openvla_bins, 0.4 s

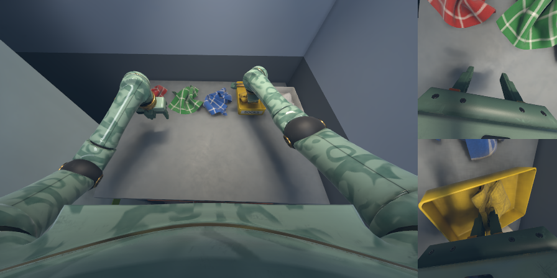R 223 -223 745, 21 5 98, -7 -100 7, 11. L -222 -101 623, -1 26 96, 100 -3 2, 60. Base. Head 0 60. Camera 1384, 0 -50 -87

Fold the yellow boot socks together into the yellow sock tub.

128 147 130 113 125 134 15 128 128 128 128 128 128 138 128 128 128 128 128
